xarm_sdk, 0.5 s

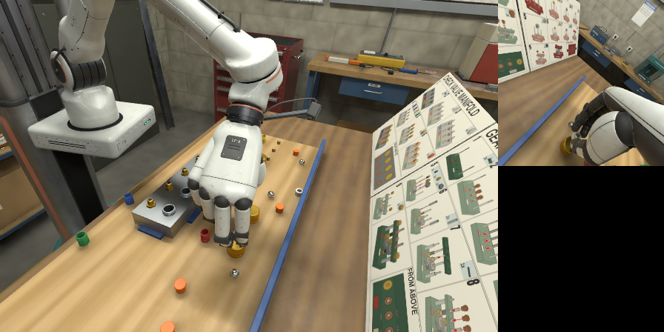R 645 -409 84, 0 -1 -100, -11 -99 1, 11, tips 22 50 176, 34 82 178, 9 81 178, -14 58 83, -30 58 75. Base. Camera 694 -723 454, -10 81 -58, 99 16 6
arm.set_servo_cartesian([645.0, -409.0, 83.9, 179.4, -0.2, -6.1])
arm.set_gripper_position(66)
arm.move_thumb(21.6, 49.7, 176.5)
arm.move_index(34.2, 81.6, 178.1)
arm.move_middle(9.3, 81.4, 177.8)
arm.move_ring(-14.1, 57.7, 83.5)
arm.move_little(-30.4, 58.0, 75.1)
base.move(0.0, 0.0, 0.0)

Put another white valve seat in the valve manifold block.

arm.set_servo_cartesian([551.6, -336.1, 92.4, 179.8, 0.2, -6.6])
arm.set_gripper_position(0)
arm.move_thumb(22.5, 61.7, 172.4)
arm.move_index(32.2, 76.6, 176.1)
arm.move_middle(8.1, 75.3, 174.8)
arm.move_ring(-14.3, 59.9, 79.6)
arm.move_little(-30.2, 58.7, 73.0)
